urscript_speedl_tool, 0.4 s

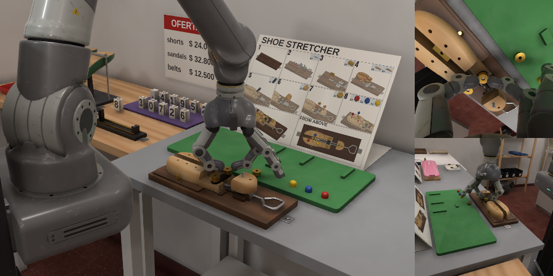R 51 496 996, 0 100 0, 100 0 9, 14, tips 0 -21 158, 30 116 165, 0 16 159, -30 111 167. Camera 547, 0 39 92, 100 -1 0

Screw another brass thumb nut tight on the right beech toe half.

speedl(in_tool([-0.001, -0.002, 0.000, 0.01, 0.00, 1.07]), a=5)
rq_move(232)
set_thumb([0.000, -0.010, 0.003])
set_index([0.000, -0.003, 0.003])
set_middle([0.000, 0.008, 0.003])
set_ring([0.000, 0.005, -0.002])
